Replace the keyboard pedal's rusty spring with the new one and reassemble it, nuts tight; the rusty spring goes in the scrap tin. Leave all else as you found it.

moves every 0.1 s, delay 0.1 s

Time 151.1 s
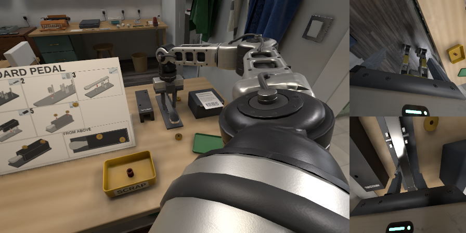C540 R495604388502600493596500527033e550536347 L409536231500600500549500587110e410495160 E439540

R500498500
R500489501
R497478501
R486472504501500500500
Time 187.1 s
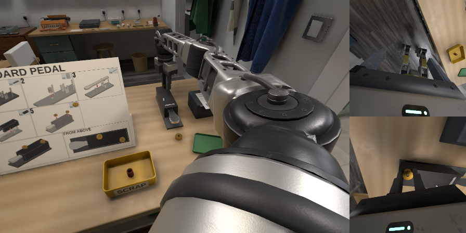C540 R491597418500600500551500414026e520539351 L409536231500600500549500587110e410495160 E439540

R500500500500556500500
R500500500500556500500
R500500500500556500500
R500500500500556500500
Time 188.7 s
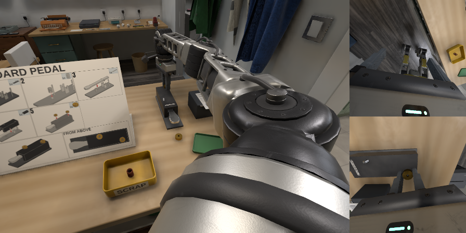C540 R491597418500600500464500593026e519540351 L409536231500600500549500587110e410495160 E439540

R500500500500556500500
R500500500500556500500
R500500500500556500500
R500500500500552500510
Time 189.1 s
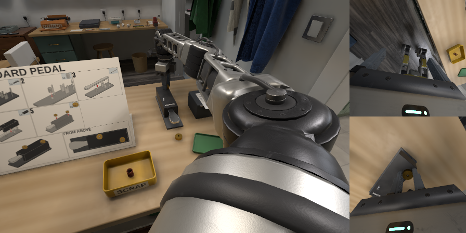C540 R491597418500600500545500589026e519540351 L409536231500600500549500587110e410495160 E439540

R500500500500533500500
hold
hold
R500500500500496500500
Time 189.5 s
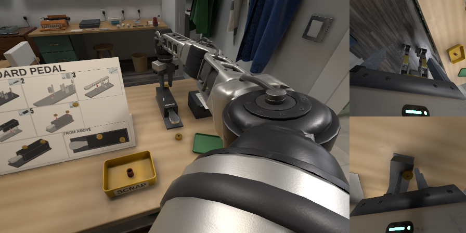C540 R491597418500600500576500565036e519540351 L409536231500600500549500587110e410495160 E439540

R500500500500477500500
R500500500500456500500
R500500500500446500500
R500500500500445500500
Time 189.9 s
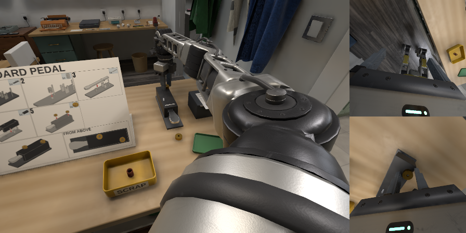C540 R491597418500600500532500595036e519540351 L409536231500600500549500587110e410495160 E439540

R500500500500445500500
R500500500500444500500
R500500500500444500500
R500500500500444500500
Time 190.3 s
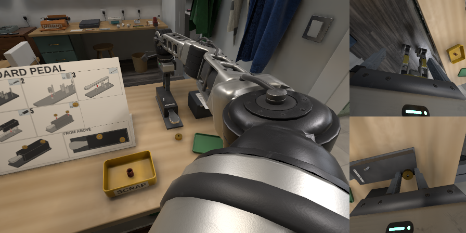C540 R491597418500600500461500592036e519540351 L409536231500600500549500587110e410495160 E439540

R500500500500445500500
R500500500500445500500
R500500500500444500500
R500500501500444500500
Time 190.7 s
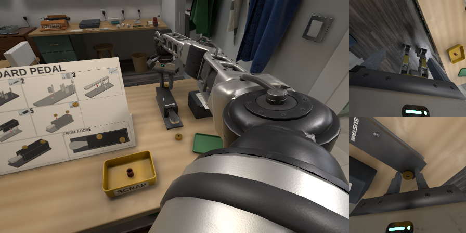C540 R491597417500600500406500535036e519540351 L409536231500600500549500587110e410495160 E439540

R500500501500444500500
R500500500500444500500
R500500500500444501500
R500500500500445500500
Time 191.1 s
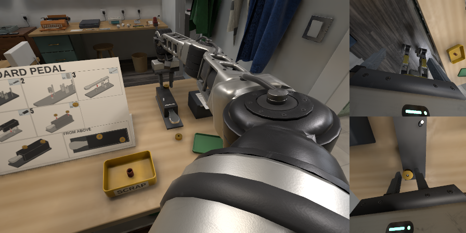C540 R491597418500600500411500454036e519540351 L409536231500600500549500587110e410495160 E439540

R500500500500445500500
R500500500500444500500
R500500500500444500500
R500500500500444500500
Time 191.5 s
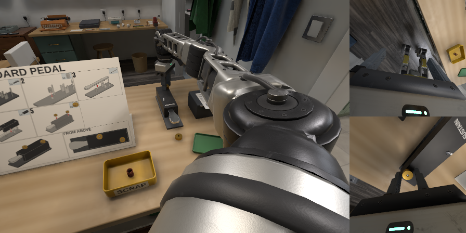C540 R491597418500600500474500404036e520539351 L409536231500600500549500587110e410495160 E439540

R500500500500445500500
R500500500500449500500
R500500500500467500500
hold
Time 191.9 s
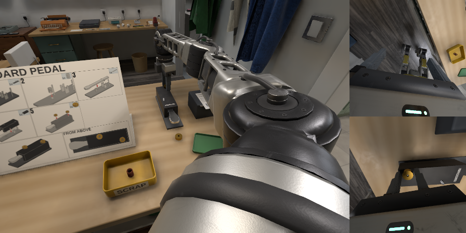C540 R491597418500600500547500412036e520539351 L409536231500600500549500587110e410495160 E439540

R500500500500498500500
R500500500500500500480
hold
hold
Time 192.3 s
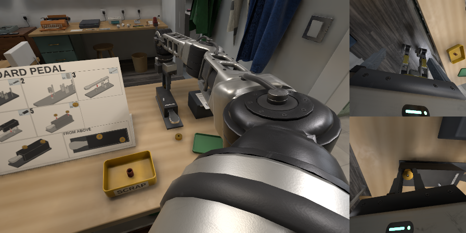C540 R491597418500600500552500414025e520539351 L409536231500600500549500587110e410495160 E439540

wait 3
R500500500500523500500
R500500500500547500500
R500500500500556500500
R500500500500556500500
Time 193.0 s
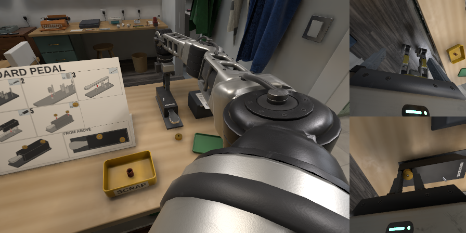C540 R491597418500600500520500402025e520539351 L409536231500600500549500587110e410495160 E439540

R500501500500556500500
R500501500500557500500
R500501500500557500500
R500501500500556500500
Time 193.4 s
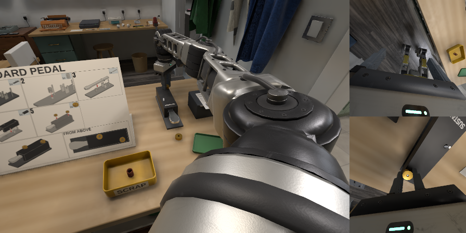C540 R491598419500600500442500419025e519540353 L409537232500600500548500588110e411495161 E439540

R500501500500556500500
R500501500500557500500
R500502500500557500500
R500502500500555500500
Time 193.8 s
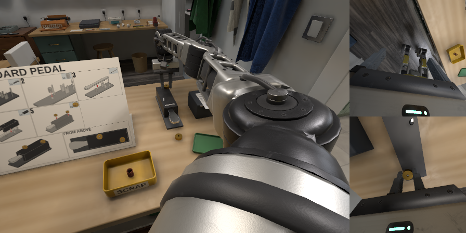C540 R491597418500600500401500490025e519540351 L409536231500600500549500587110e410495160 E439540

R500503500500544500500
R500503500500534500500
R500503500500529500500
R500503500500527500500
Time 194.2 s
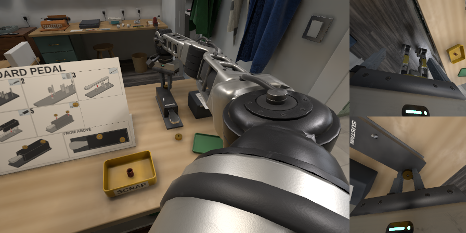C540 R491598419500600500415500553025e519541353 L409537232500600500548500588110e411495161 E439540

R500503500500527500500
R500503500500527500500
R500503500500528500500
R500503500500527500500
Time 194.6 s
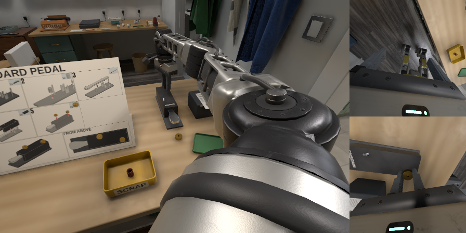C540 R491598419500600500443500582024e519541353 L409537232500600500548500588110e411495161 E439540

R501503500500520500500
R501503500499514500500
R500501500500500500500
hold
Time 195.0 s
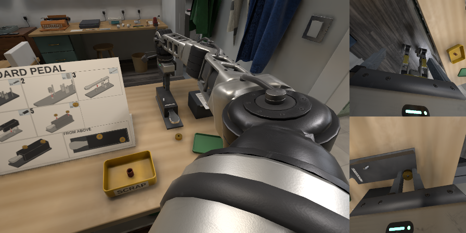C540 R491598419500600500469499595024e520541353 L409537232500600500548500588110e411495161 E439540

R500500500500496500500
hold
hold
R500500500500498500512
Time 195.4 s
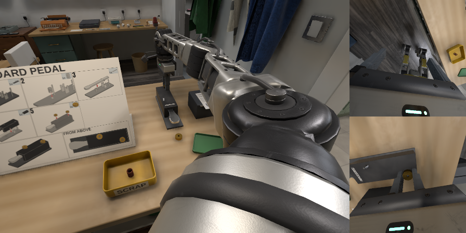C540 R491597418500600501467499594024e520540351 L409536231500600500549500587110e410495160 E439540

hold
hold
R500491500
R500479499500499500500
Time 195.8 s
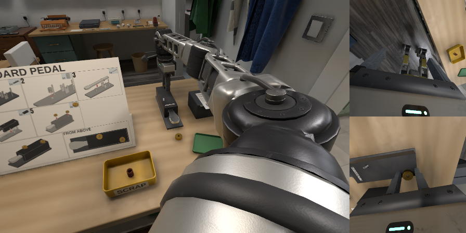C540 R491597418500600501465499594036e520540351 L409536231500600500549500587110e410495160 E439540

R502476491500492500500
R505482481500482500500
R507487475500477500500
R507490468500470500500
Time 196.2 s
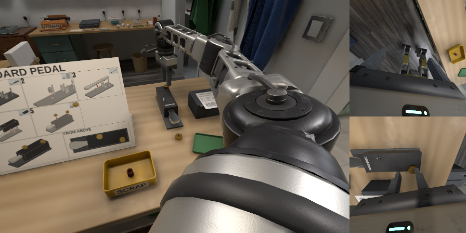C540 R493588412500600501450499586036e529538351 L409536231500600500549500587110e410495160 E439540

R508495459499461500500
R511499451499454500503
R512501447499452500500
R512501446499451499500
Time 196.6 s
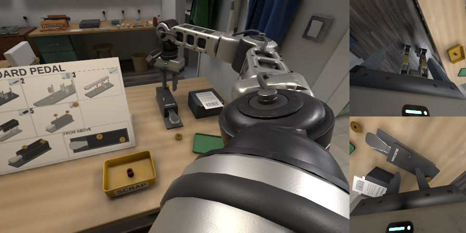C540 R496586394500600501410499544039e549535348 L409536231500600500549500587110e410495160 E439540

R511500446499450499500
R511500447499450500500
R511500447499450500500
R511504448498451500500e524490483
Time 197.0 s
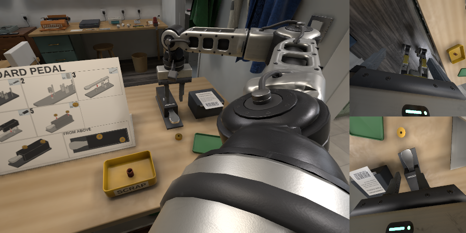C540 R501586372500600502404501473039e565529341 L409536231500600500549500587110e410495160 E439540

R510511450498454500500
R508521460499463500500
R506532475499477500500
R503536489499489500500
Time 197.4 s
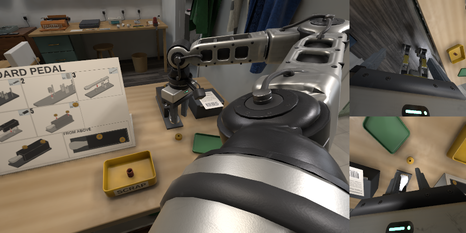C540 R505593354500600501436501423039e573525336 L409537232500600500548500588110e411495161 E439540

R501530496499496500500
R500520499
hold
R500502500
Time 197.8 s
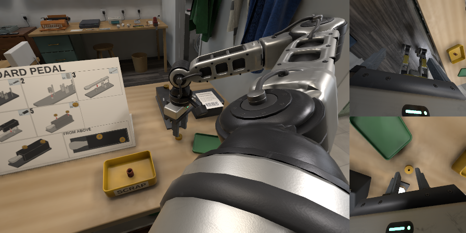C540 R506604351500600500441500419039e572525335 L409536231500600500549500587110e410495160 E439540

hold
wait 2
R498508500
R497517499
R497519499
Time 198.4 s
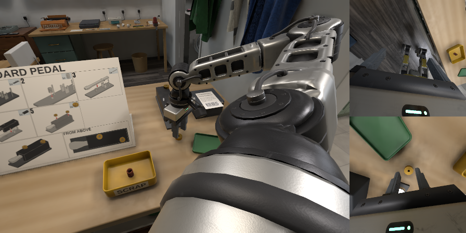C540 R505607353500600500441500419039e571526338 L409537232500600500548500588110e411495161 E439540

R499516500
R500509500501500501500
hold
hold
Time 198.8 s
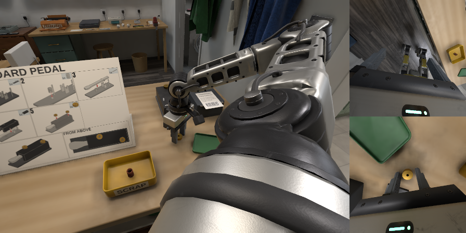C540 R505612351500600500441500419039e569526338 L409536231500600500549500587110e410495160 E439540

hold
R500500500500500500475
hold
hold
hold
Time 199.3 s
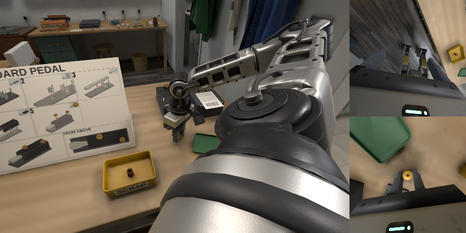C540 R505612351499600500441500420025e569526337 L409536231500600500549500587110e410495160 E439540

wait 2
R500488500
R500475500
R500463500
R499457502500497499500e509498493
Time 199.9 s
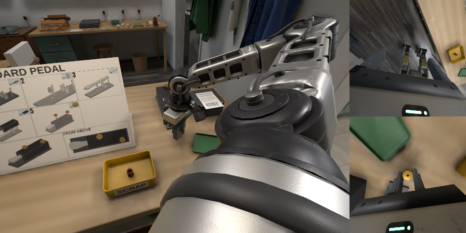C540 R505605351499600501441500419025e572524335 L409536231500600500549500587110e410495160 E439540

R497457509500487499500e504503497
R494462517499475500500
R490476525499463500500
R488490530500455500500
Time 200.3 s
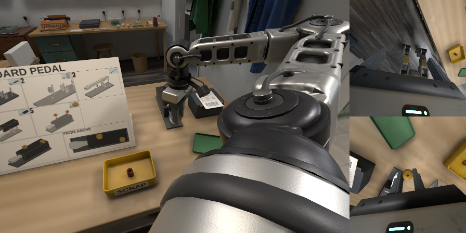C540 R503588358499600500464500407025e571527338 L409537232500600500548500588110e411495161 E439540

R488499532501452500500
R488500532501452500500
R488500532501452500500
R487500532501451500500
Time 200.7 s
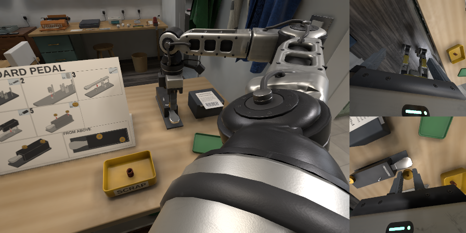C540 R498586368500600500524500403025e565529340 L409536231500600500549500587110e410495160 E439540

R487500532500451500500
R488500532500452500500
R488500531501453500500
R489500529501456500500
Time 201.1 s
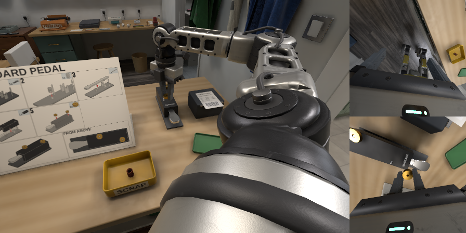C540 R493586382500600499582500442025e555533346 L409536231500600500549500587110e410495160 E439540

R491500523501465500500
R494499515501476500500e487501505
R497499507501488500500e494498502
hold
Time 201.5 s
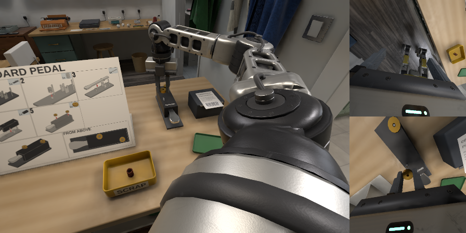C540 R489586392500600500600500491025e547536348 L409536231500600500549500587110e410495160 E439540

hold
R501500500500500500500
hold
R500500500
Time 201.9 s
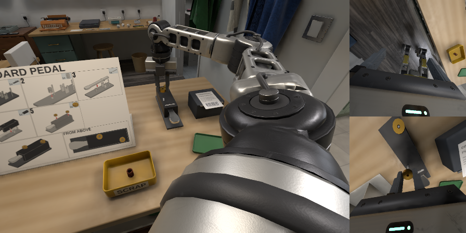C540 R489586392500600500600500494025e547536349 L409536231500600500549500587110e410495160 E439540

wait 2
R500507500
R500515501
R501516501
R500512500
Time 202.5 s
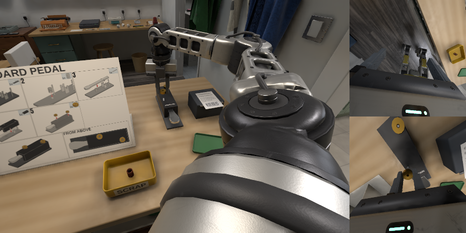C540 R489589392500600500600500494025e547536349 L409536231500600500549500587110e410495160 E439540

R500506500
R500502500
hold
hold
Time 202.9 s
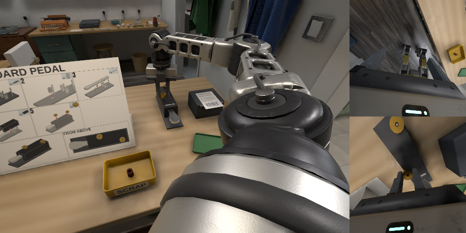C540 R489593393500600500600500494025e547537349 L409536231500600500549500587110e410495160 E439540

R500501500
R501503500
R501505499
R500505500
R500506500
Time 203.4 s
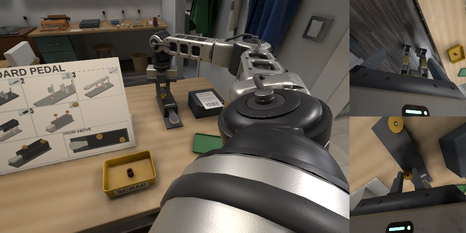C540 R489594392500600500600500494025e547537348 L409536231500600500549500587110e410495160 E439540

R500506500
R500504500
hold
hold
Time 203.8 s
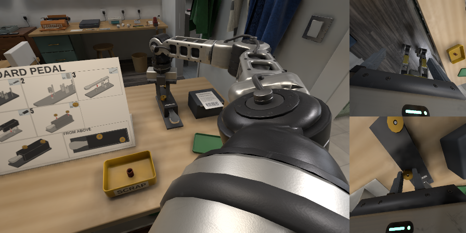C540 R489596392500600500600500494025e547538349 L409536231500600500549500587110e410495160 E439540

hold
R500501500500523500500
R500501500500546500500
R500501500500555500500
R500501500500556500500
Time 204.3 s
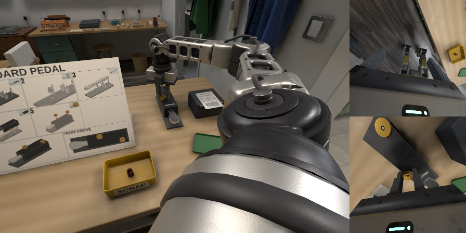C540 R489597394500600500593500463025e546538350 L409537232500600500548500588110e411495161 E439540

R500501500500556500500
R500501500500556500500
R500501500500556500500
R500501500500556500500
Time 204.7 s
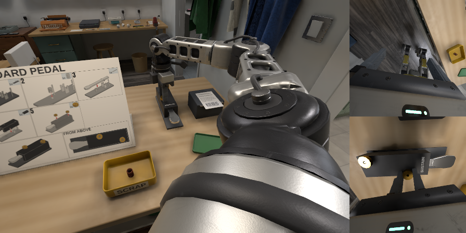C540 R489597394500600500535500406025e546539350 L409537232500600500548500588110e411495161 E439540

R500501500500556500500
R500501500500556500500
R500501500500556500500
R500501500500557500500
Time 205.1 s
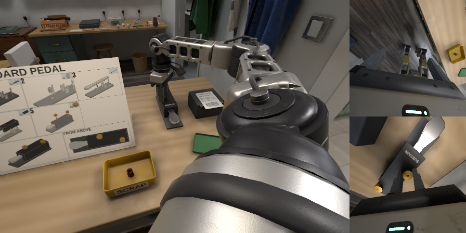C540 R489597394500600500446500416025e546539350 L409537232500600500548500588110e411495161 E439540

R500501500500557500500e500496501
R500501500500556500500
R500501500500556500500
R500501500500556500500
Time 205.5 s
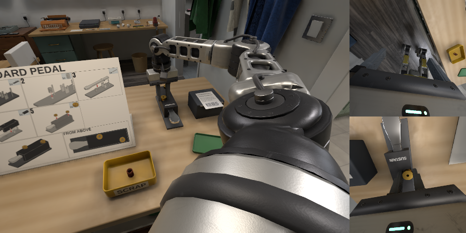C540 R489597394500600500403500474025e546538350 L409537232500600500548500588110e411495161 E439540

R500501500500556500500
R500501500500556500500
R500501500500556500500
R500501500500556500500
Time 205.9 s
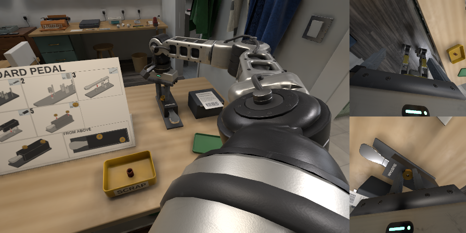C540 R489596392500600500416500554025e547538349 L409536231500600500549500587110e410495160 E439540

R500501500500556500500
R500501500500556500500
R500501500500557500500
R500501500500553500510
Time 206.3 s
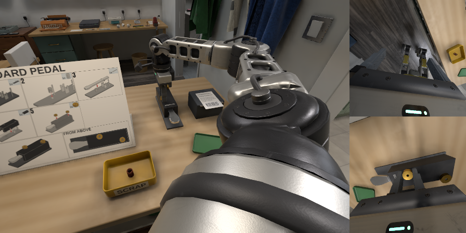C540 R489596392500600500494500600025e546538349 L409536231500600500549500587110e410495160 E439540

R500501500500533500500
R500501500500512500500
hold
R500500500500496500500
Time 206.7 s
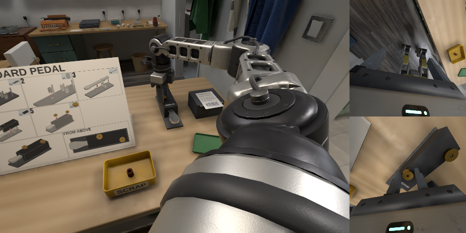C540 R489597392500600500533500594035e546538349 L409536231500600500549500587110e410495160 E439540

R500500501500477500500
R500500500500456500500
R500500500500446500500
R501499500500444500500
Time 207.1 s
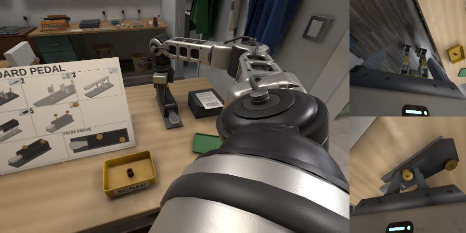C540 R489597392500600500501500600035e546538349 L409536231500600500549500587110e410495160 E439540

R500499500500444500500
R500500500500444500500
R500500500500444500500
R500500500500445500500e501497500
